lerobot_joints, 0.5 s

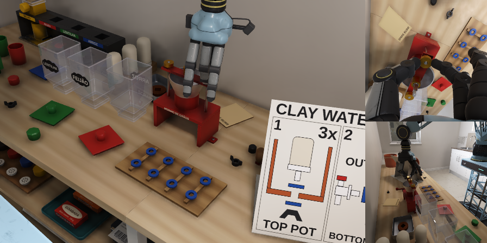R joints -36 45 -45 93 36 58 135, 772 70 213, 0 0 -100, -92 -40 0, 21, tips 0 -24 176, 30 95 176, 0 20 178, -30 95 176. Torso joints 493. Camera 22 -457 728, 62 51 -59, 64 -76 2
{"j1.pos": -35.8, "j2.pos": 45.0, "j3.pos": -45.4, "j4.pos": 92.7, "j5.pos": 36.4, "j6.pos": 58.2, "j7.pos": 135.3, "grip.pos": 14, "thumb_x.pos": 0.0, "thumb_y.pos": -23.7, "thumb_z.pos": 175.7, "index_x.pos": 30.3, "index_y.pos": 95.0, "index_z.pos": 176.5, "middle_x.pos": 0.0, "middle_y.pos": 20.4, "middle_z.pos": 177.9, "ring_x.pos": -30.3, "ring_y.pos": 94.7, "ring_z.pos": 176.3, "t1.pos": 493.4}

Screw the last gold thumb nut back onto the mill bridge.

{"j1.pos": -36.1, "j2.pos": 45.0, "j3.pos": -46.1, "j4.pos": 92.8, "j5.pos": 36.7, "j6.pos": 58.5, "j7.pos": 137.7, "grip.pos": 13, "thumb_x.pos": 0.0, "thumb_y.pos": -24.8, "thumb_z.pos": 175.7, "index_x.pos": 30.3, "index_y.pos": 94.9, "index_z.pos": 176.6, "middle_x.pos": 0.0, "middle_y.pos": 21.5, "middle_z.pos": 177.9, "ring_x.pos": -30.3, "ring_y.pos": 95.2, "ring_z.pos": 175.7, "t1.pos": 493.5}
